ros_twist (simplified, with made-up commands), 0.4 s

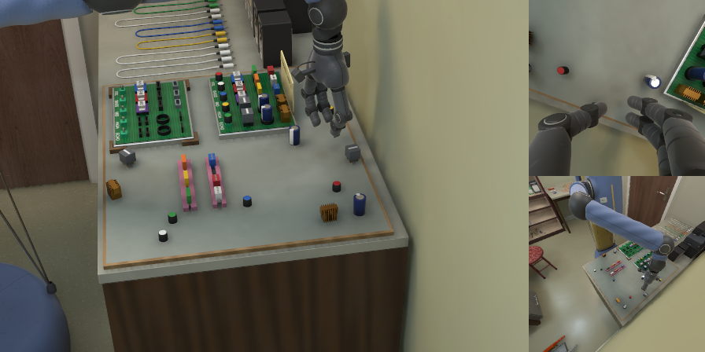R 991 -130 93, 2 3 -100, -47 88 1, 31, tips 0 -27 176, 15 26 178, -15 26 178. Base. Camera 877 -1715 1112, -1 81 -59, 100 0 -3

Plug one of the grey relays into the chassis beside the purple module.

twist: {linear: {x: 0.115, y: -0.057, z: -0.041}, angular: {x: -0.01, y: 0.00, z: -0.33}}
gripper: {position: 0.031}
thumb: {thumb_x: 0.000, thumb_y: 0.000, thumb_z: 0.000}
index: {index_x: 0.000, index_y: 0.000, index_z: 0.000}
middle: {middle_x: 0.000, middle_y: 0.000, middle_z: 0.000}
cmd_vel: {linear: {x: 0.000, y: 0.000}, angular: {z: 0.000}}
